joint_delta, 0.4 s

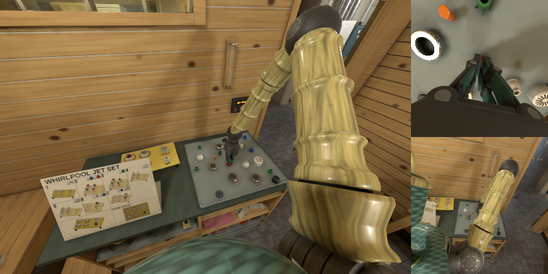R joints 132 26 -3 115 -47 -20 28, 624 -400 52, 0 1 -100, -10 -100 -1, 6. Torso joints 714. Base. Head -22 40. Camera 129 -32 753, 71 -28 -64, -37 -93 0

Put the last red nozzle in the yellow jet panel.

R513501499505503492497494 E501500
